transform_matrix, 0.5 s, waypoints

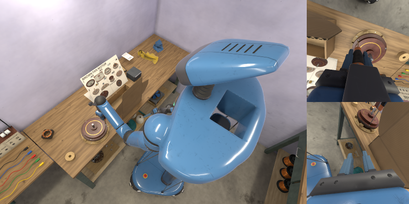R 318 -89 128, 56 63 -55, 81 -26 52, 30. L 562 138 200, 2 0 -100, -11 99 0, 30. Base. Camera -8 502 1380, 25 -51 -83, -80 -58 11
right matrix: -0.185 0.811 0.556 0.318 0.735 -0.261 0.626 -0.089 0.653 0.524 -0.547 0.128; gripper: 0.030
left matrix: -0.994 -0.110 0.022 0.562 -0.110 0.994 0.000 0.138 -0.022 -0.003 -1.000 0.200; gripper: 0.030
base: 0.000 0.000 0.000

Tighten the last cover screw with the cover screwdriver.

right matrix: -0.185 0.811 0.555 0.319 0.735 -0.260 0.626 -0.089 0.652 0.523 -0.548 0.128
left matrix: -0.605 -0.796 0.026 0.562 -0.796 0.605 -0.008 0.137 -0.009 -0.025 -1.000 0.205; gripper: 0.000
